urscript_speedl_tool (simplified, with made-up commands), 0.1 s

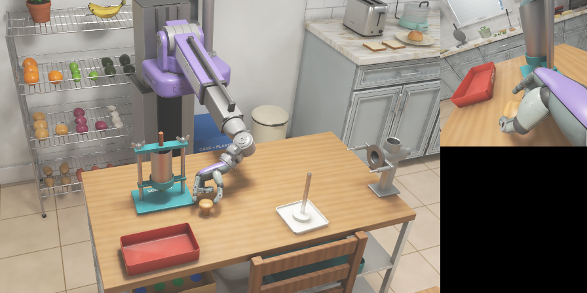R -3 980 1176, -7 60 -79, -100 0 9, 31, tips 15 13 122, 15 81 123, 6 36 87, -8 31 78, -18 32 70. Base. Camera 1039, 3 55 83, 100 -5 0

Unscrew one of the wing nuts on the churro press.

speedl(in_tool([0.184, 0.052, 0.005, 0.27, -0.14, -0.43]), a=5)
rq_move(195)
set_thumb([0.000, 0.000, 0.000])
set_index([-0.001, -0.021, 0.000])
set_middle([0.000, 0.000, 0.000])
set_ring([0.000, 0.000, 0.000])
set_little([0.000, 0.000, 0.000])
set_base([0.000, 0.000, 0.00])
